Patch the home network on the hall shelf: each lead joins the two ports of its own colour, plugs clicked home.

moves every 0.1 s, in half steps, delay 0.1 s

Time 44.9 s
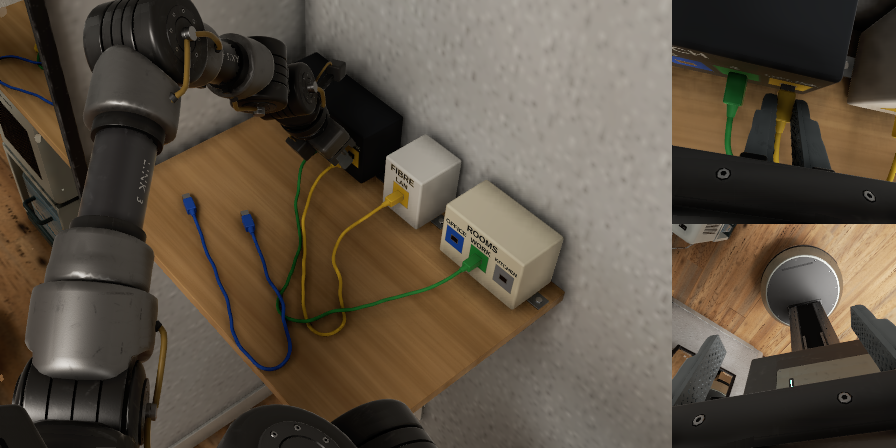C547 R508660303500600500502500400110e490586238 L506735508539586532564500423014e452636443

L521508517507500492500
L516506513503500497500
L516504513499500502500
L518504514496500505500
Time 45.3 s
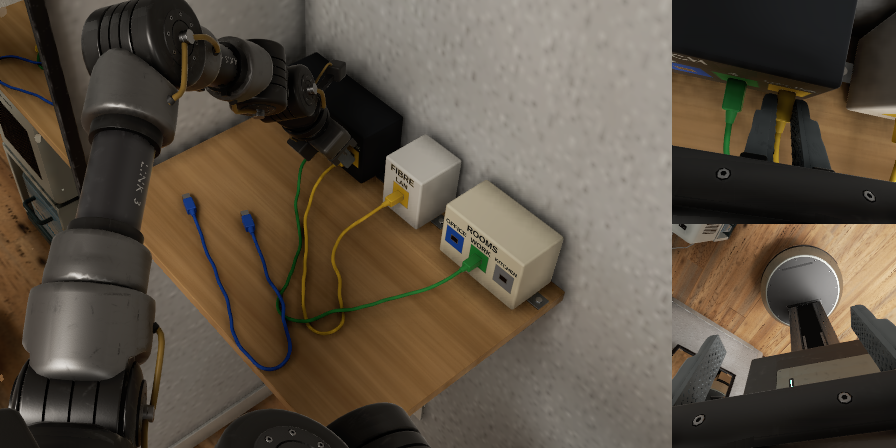C547 R507660303500600500502500400110e490586238 L507736509540585534564500423014e452637444

L518504514496500505500
L516504513500500500500
hold
L511502509
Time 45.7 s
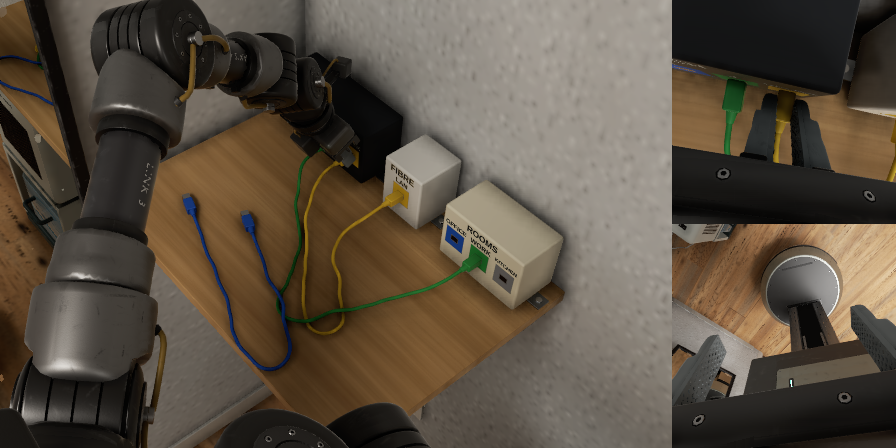C547 R507660303500600500502500400110e490586238 L507735509536588531564500423014e455637444

L507502505
L504500502502502496500
L501498498501502498500
hold
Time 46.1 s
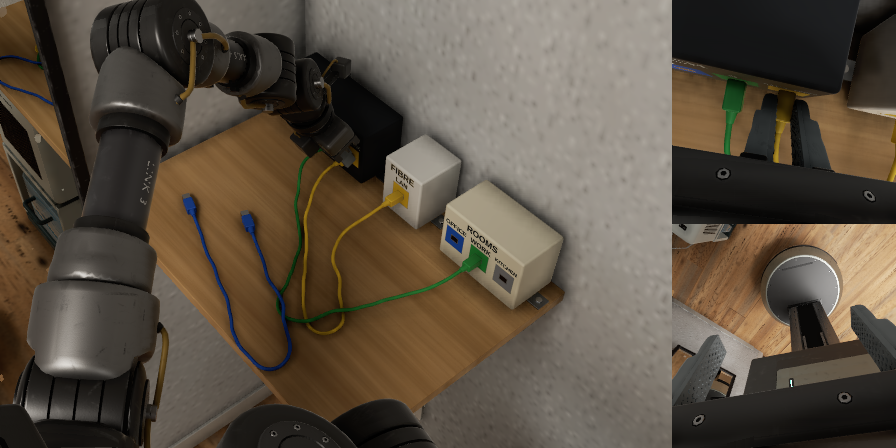C547 R508660304500600500502500400110e490586238 L507736509536588531564500423014e454636444

hold
L501498498
hold
L501498498500500500500
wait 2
L501498498
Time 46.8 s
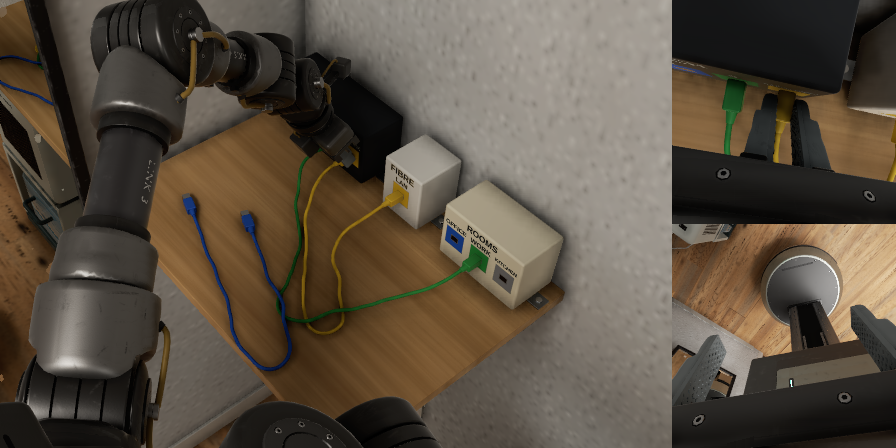C547 R508660304500600500502500400110e490586238 L507736509536588531564500423014e454636443

hold
L500500500
L502500501500500500514
hold
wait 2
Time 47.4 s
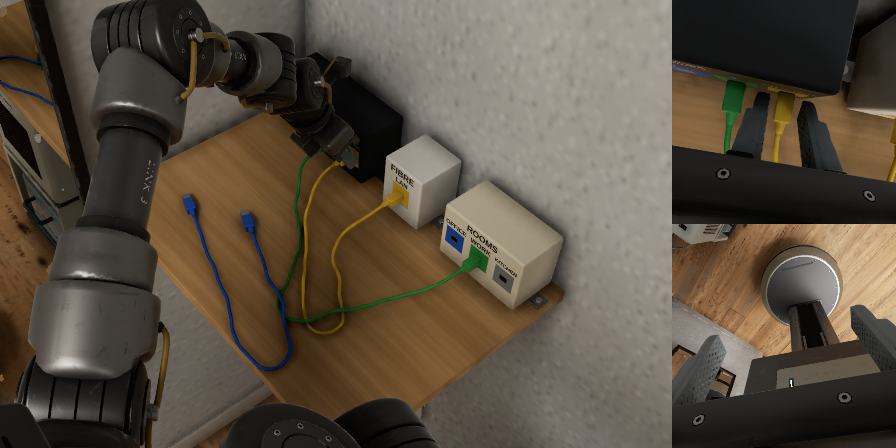C547 R508660304500600500502500400110e490586238 L507736509536588531564500423028e454636444

L493488495500498500500
L484466487e496462483
L474446479502484501500
L466442473502464501500
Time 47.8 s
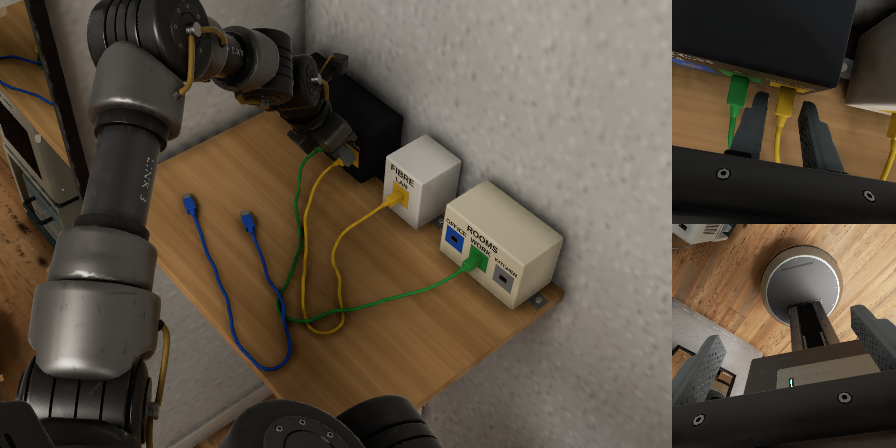C547 R508660304500600500502500400110e490586238 L505732508536588531565500424028e453633442

L459448468500446500500
L453460466500438500500
L451476462500434500500
L448488459502434501500
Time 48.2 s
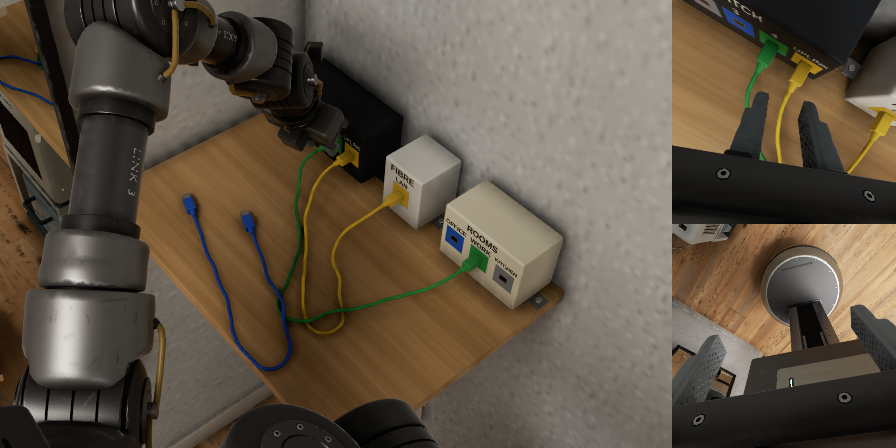C547 R508660304500600500502500400110e490586238 L496722501521587544590501457028e452618434

L445496454502434501500
L444502451502434501500
L444508451500434500500e529486488
L444516451500434500500
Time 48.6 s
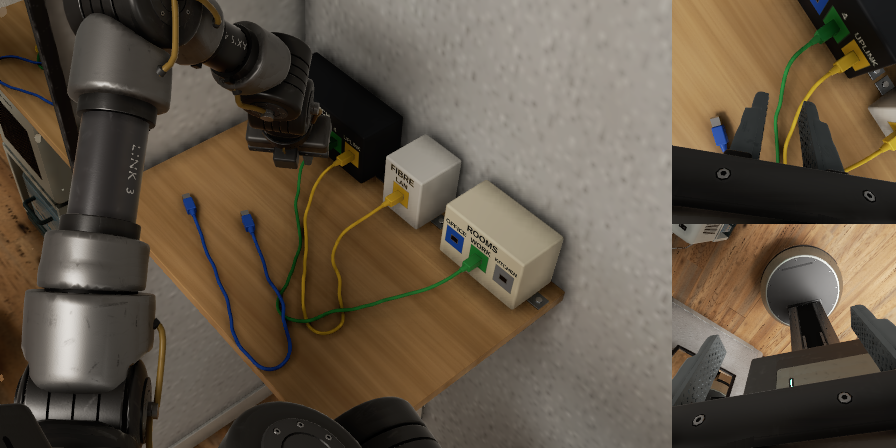C547 R508660304500600500502500400110e490586238 L485722491500587549600501499028e455614431

L448522453502434501500
L453528457502438501500
L458532461500446500500
L462532465500460500500
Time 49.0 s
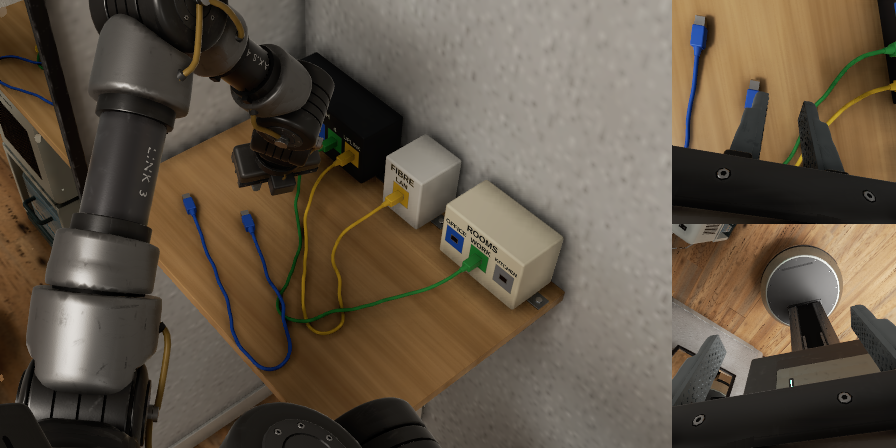C547 R508660304500600500502500400110e490586238 L477727484482586547594500535028e460615431

L473526472500476500500
L486514486
hold
L501500498500500500500
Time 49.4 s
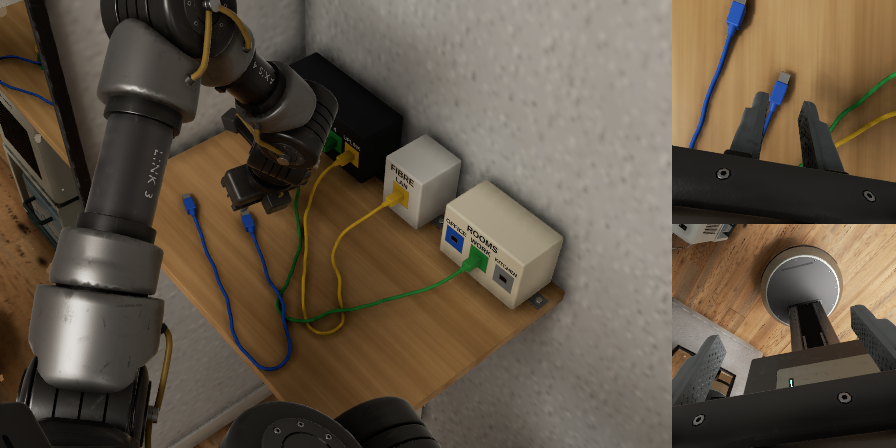C547 R508660304500600500502500400110e490586238 L472731480475586544587500549028e462618433

hold
hold
L496510500500506500500
L494522500500512500500
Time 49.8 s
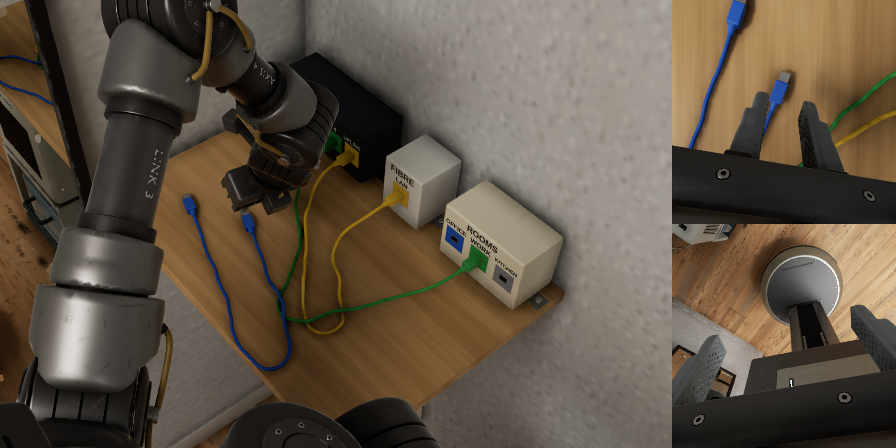C547 R508660304500600500502500400110e490586238 L473731480476586544588500548028e461618433

L492536499500520500500
L493544501500524500500
L491548507500520500500
L491548511500514500500
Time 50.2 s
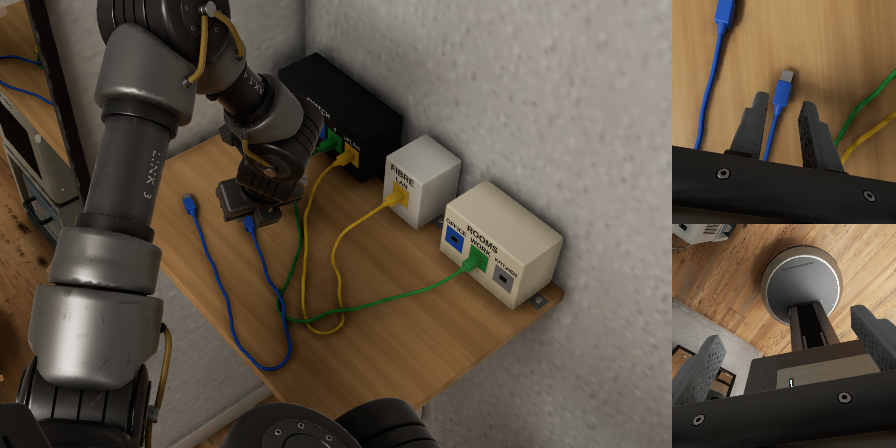C547 R508660304500600500502500400110e490586238 L471738480481586547593500537028e460621436

L492540514
L494532515e501526513
L496518509e504514506
L498506504
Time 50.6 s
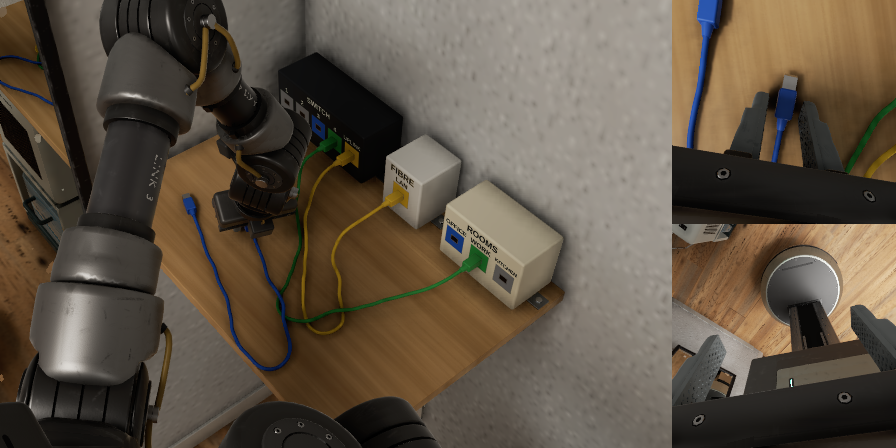C547 R508660304500600500502500400110e490586238 L470746483483586547594500533028e459628440

hold
L500498500500500500472
hold
hold
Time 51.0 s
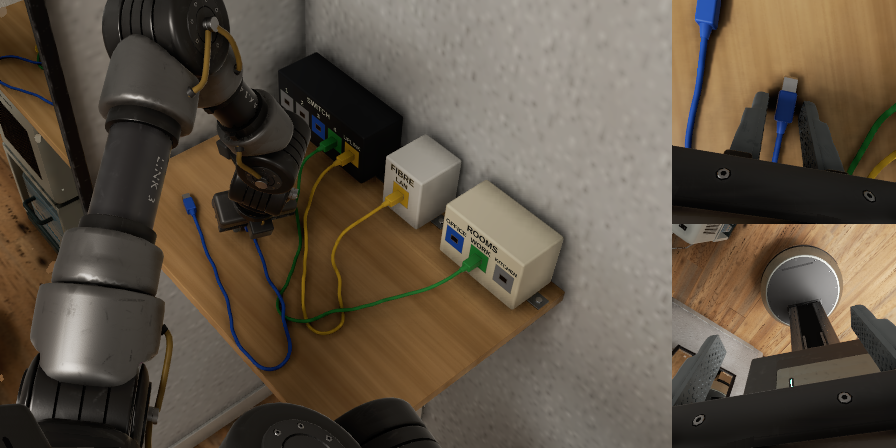C547 R508660304500600500502500400110e490586238 L470746483483586547594500533024e459628440

hold
hold
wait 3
L501472498500502500500
L503442499500504500500
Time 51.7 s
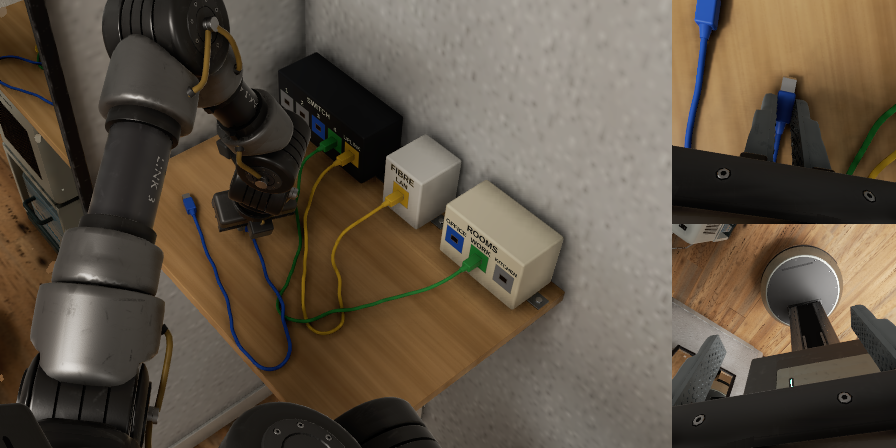C547 R508660304500600500502500400110e490586238 L470746483483586547594500533014e459628440

L510410497500516500500
L519396491498530499500
L539396484500542500500
L560410475500550500500e477428445
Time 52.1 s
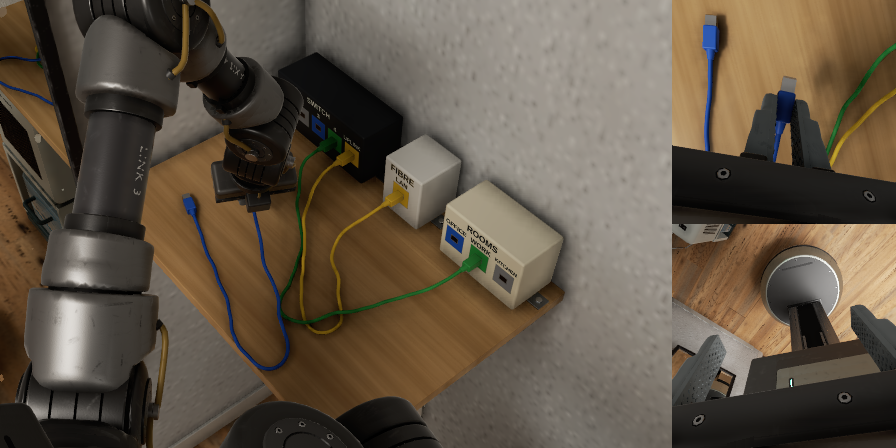C547 R508660304500600500502500400110e490586238 L472729482490587549598500520014e455616433

L583438465500552500500e490454461
L599462458498552499500e484482487
L608484453498552499500e490502503
L608494452500552500500
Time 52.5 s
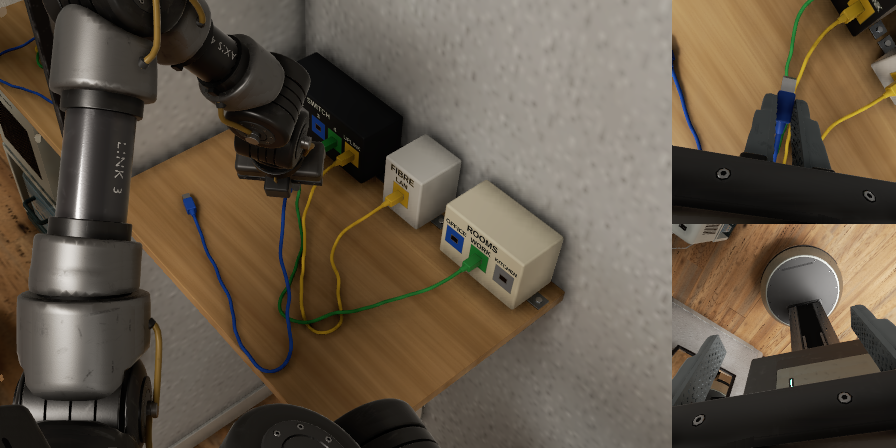C547 R508660304500600500502500400110e490586238 L489717475507587549599500485014e452606425

L608500452501552498500
L610500448501552498500
L612502449498552499500
L608506452500550500500
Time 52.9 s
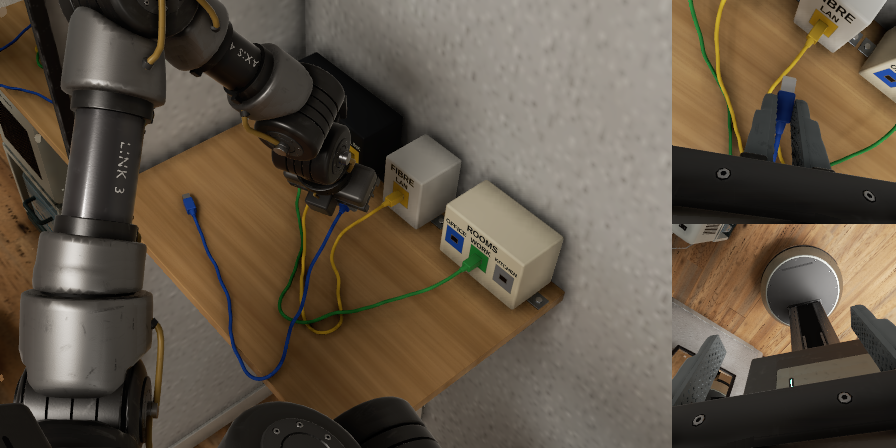C547 R508660304500600500502500400110e490586238 L510717465524586544588500452014e454608426

L605520461498548499500e541528517
L595538468498546499500e547540523
L582556484499534497500
L564566498501520498500
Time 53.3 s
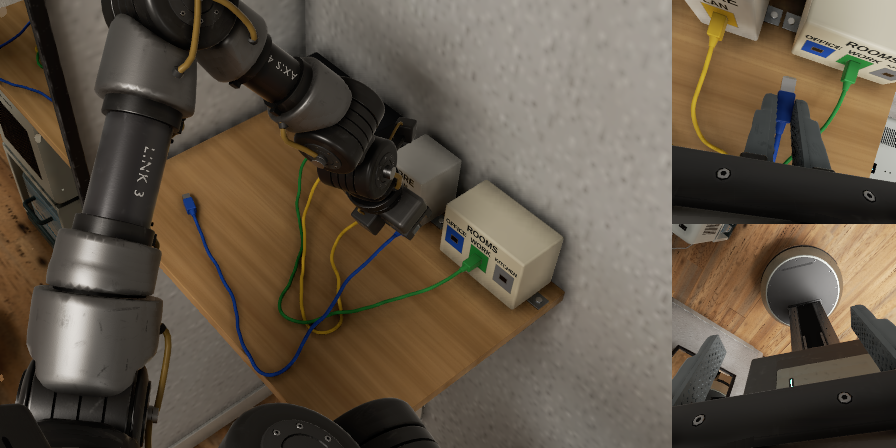C547 R508660304500600500502500400110e490586238 L530722458536587534568500427014e463613429

L542568509501508498500
L526558511
L512536507
hold
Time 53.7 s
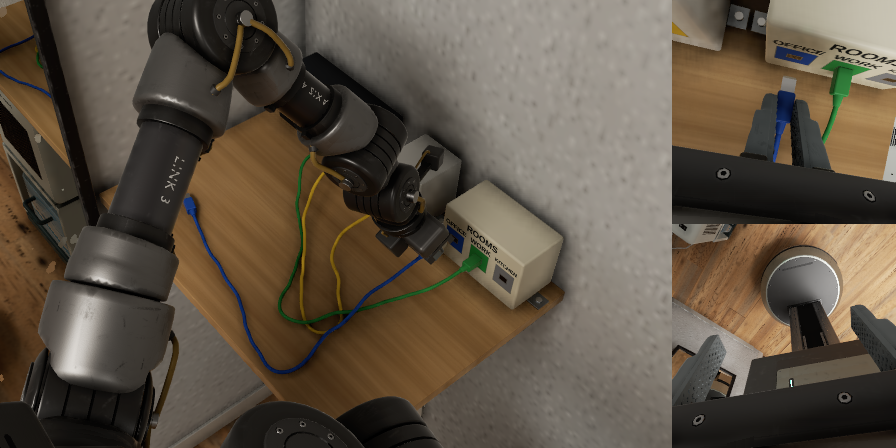C547 R508660304500600500502500400110e490586238 L538734459538587532564500423014e471624435

L500500500
hold
hold
L510502506
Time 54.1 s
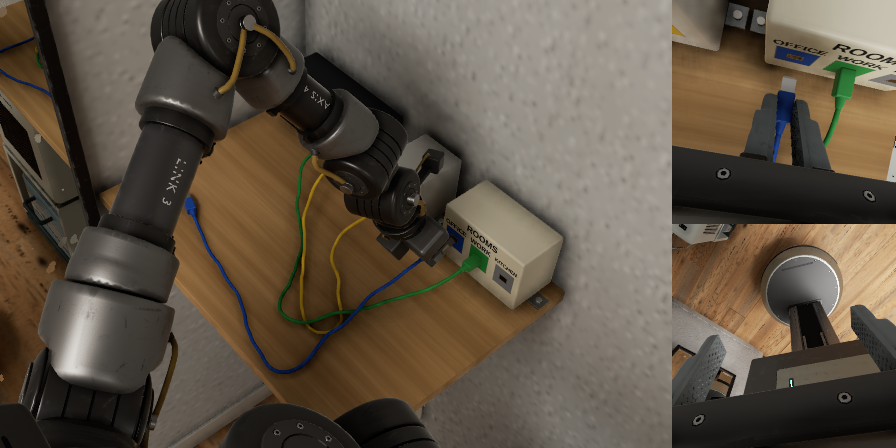C547 R508660304500600500502500400110e490586238 L538735460539586532564500423014e472626435

L519502512
L522502515
L520500515500502500500
L518500514
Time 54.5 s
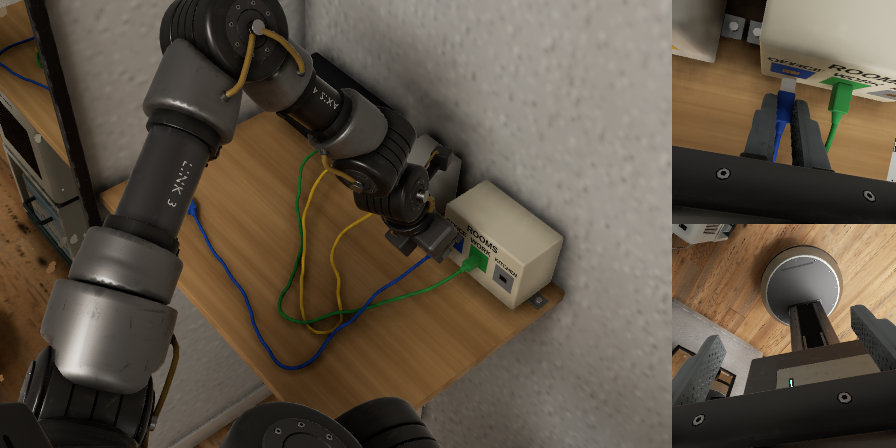C547 R508660304500600500502500400110e490586238 L542736462538587532564500423014e474628435

L516500513501500498500
L517502516503500497500
L523504518504500495500
L521506517505500493500
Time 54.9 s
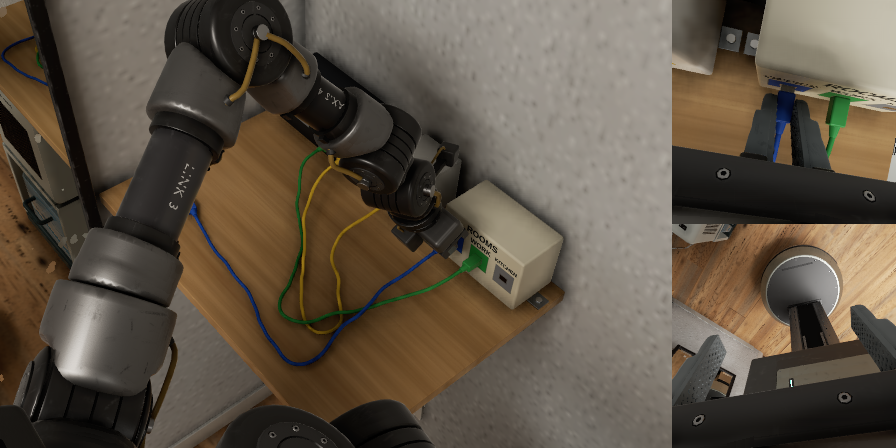C547 R507660303500600500502500400110e490586238 L543736464539586532563500423014e475629436

L523506518506498492500
L519506517504500495500
L516504513499500502500
L516502513496500505500
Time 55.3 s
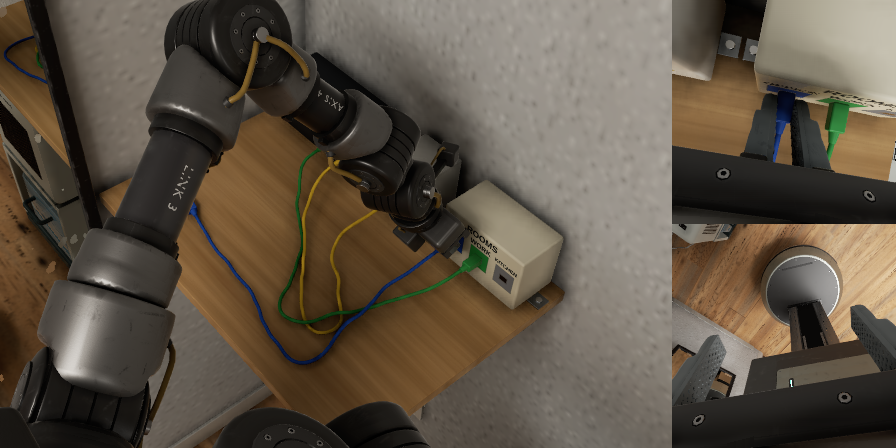C547 R507660303500600500502500400110e490586238 L544736464540586533563500423014e476630436

L516502513496500505500
hold
L514502512
L511502509
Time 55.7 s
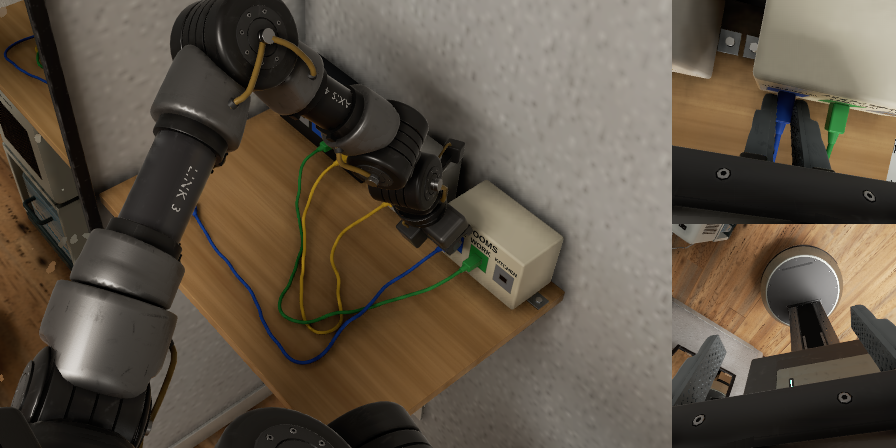C547 R507660303500600500502500400110e490586238 L544736464537588530564500423014e477629435

L507500505
L502498501501500498500
L499496497
hold
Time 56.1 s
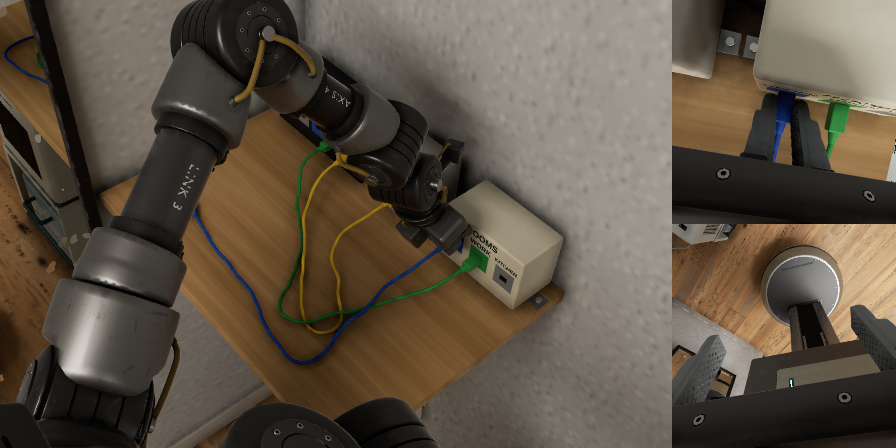C547 R508660304500600500502500400110e490586238 L544736464537588530564500423014e476629435

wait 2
L501498498500500500500
L501498498500500500514
hold
L500498500
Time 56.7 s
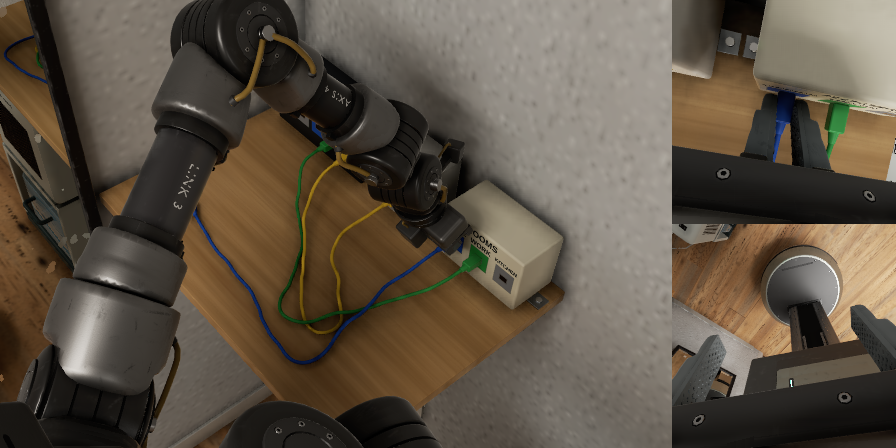C547 R508660304500600500502500400110e490586238 L544736464537588530564500423016e476629435

hold
L498498499
L490478492
L478456485e476458486
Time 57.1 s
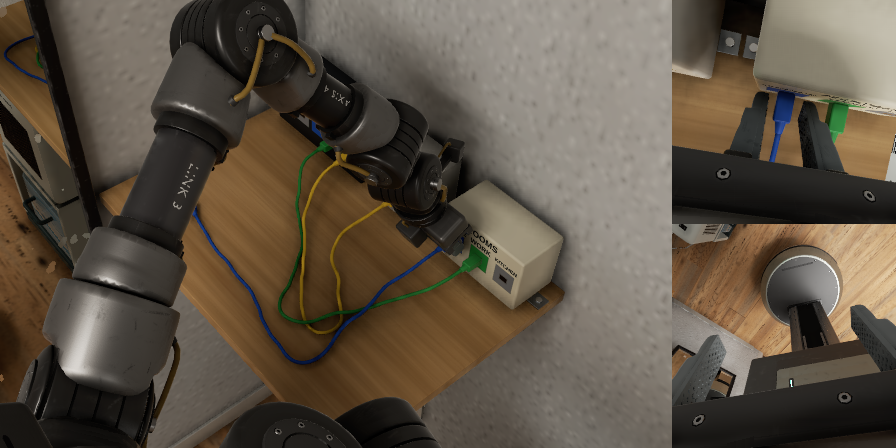C547 R508660304500600500502500400110e490586238 L544735464537588530564500423028e476628435

L453434483500492500500
L425430489500482500500
L394448506502464501500
L372474528502448501500
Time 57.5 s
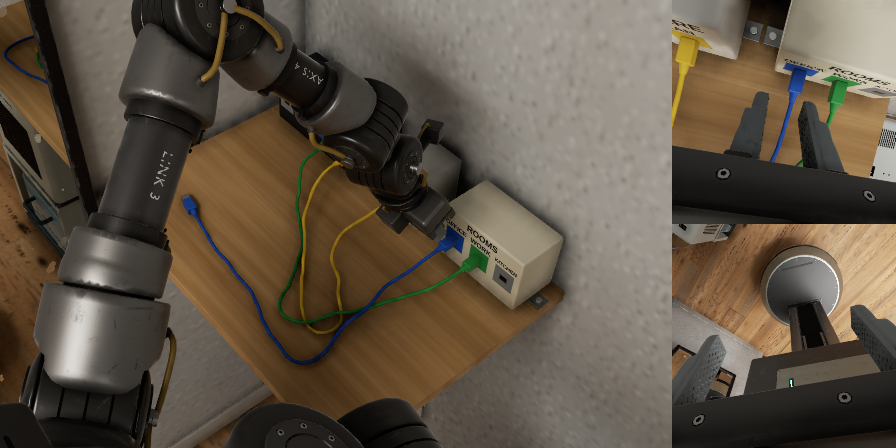C547 R508660304500600500502500400110e490586238 L534723462535588533569500428028e468619432

L360494540502438501500e449470488
L357502543500436500500e455476488
L355502542502436501500e460478488
L357500539502436501500e463482489
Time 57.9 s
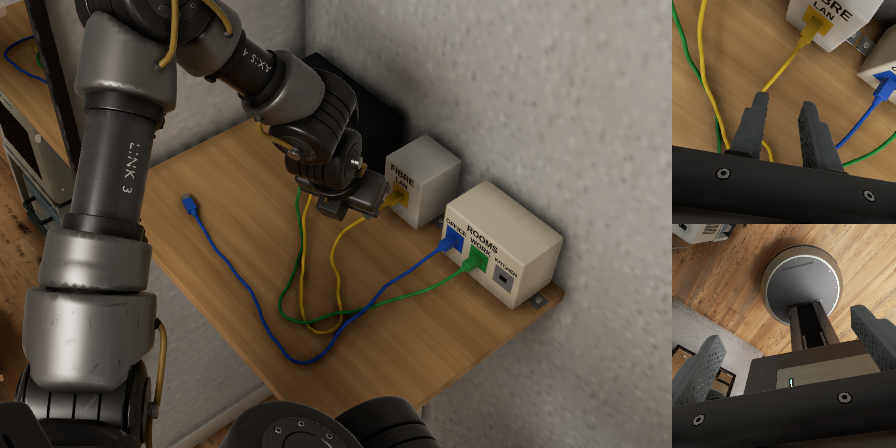C547 R508660304500600500502500400110e490586238 L507722469520587544592500460028e457612430

L357500539501436503500e467486491
L357506537501438503500e469492496
L365514535502440501500e475502503
L370524533502442501500
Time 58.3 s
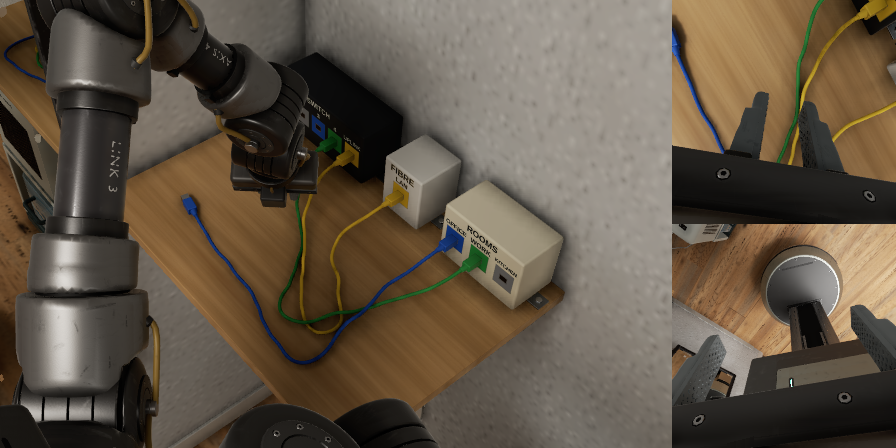C547 R508660304500600500502500400110e490586238 L476723477497587549600500506028e448610429

L379530531502446501500
L387534527501452503500
L408530523502466501500
L430522517500482500500
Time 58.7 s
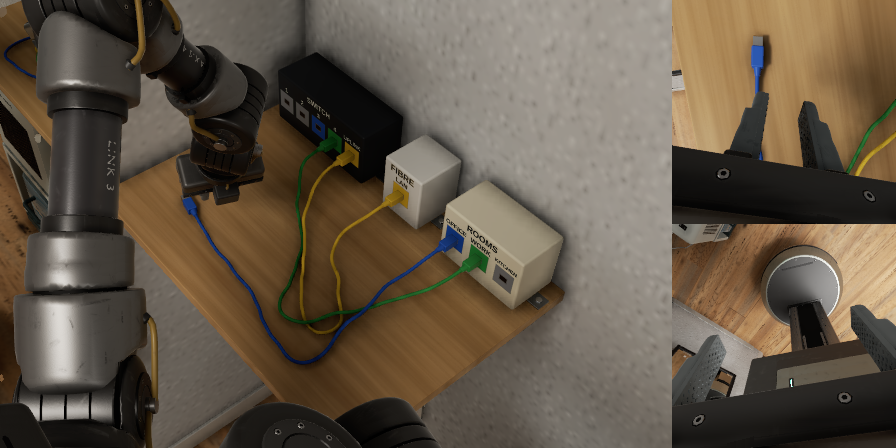C547 R508660304500600500502500400110e490586238 L455729482482587546593500536028e444614432

L461512510500494500500
hold
L498500499
hold
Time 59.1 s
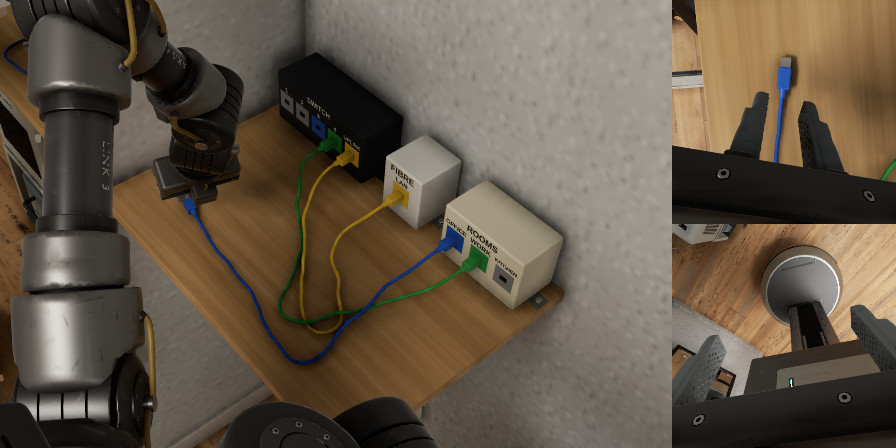C547 R508660304500600500502500400110e490586238 L450731484481587546592500539028e441615432

hold
L496518509500494500500
L492538519500490500500
L488560530500486500500
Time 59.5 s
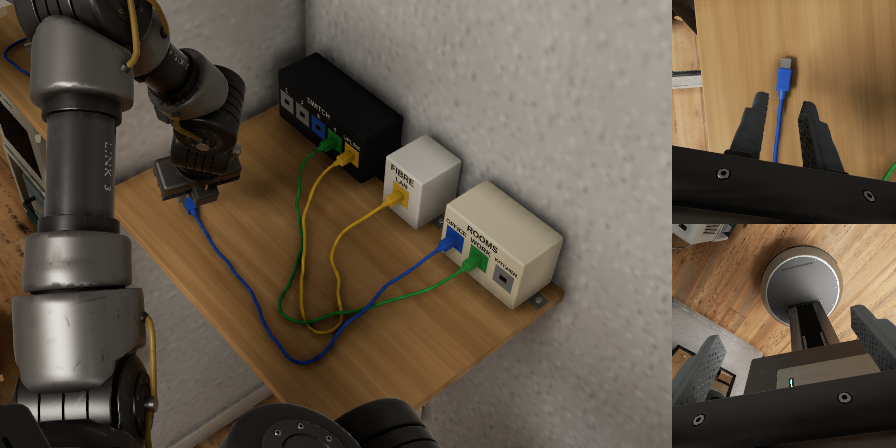C547 R508660304500600500502500400110e490586238 L449733484480587545591500541028e442616433

L486564533500488500500
L486558529
L489542521
L492520510
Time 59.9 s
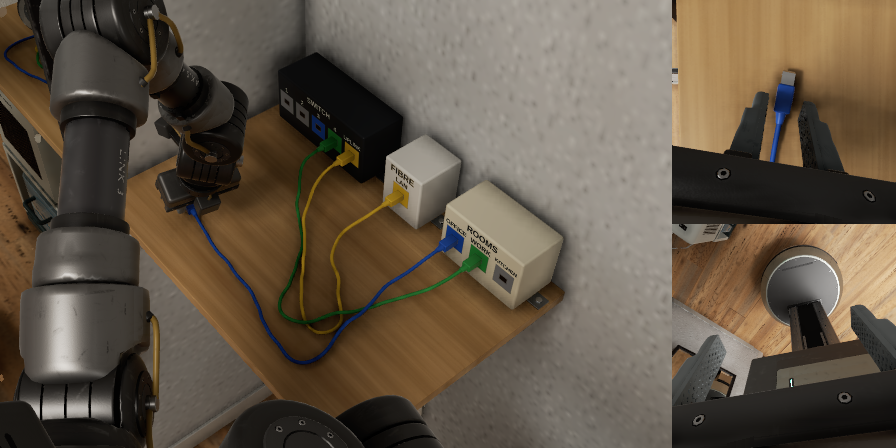C547 R508660304500600500502500400110e490586238 L447744491477587544588500547028e443627440

L497506501
hold
L500500500500500500472
L500500500
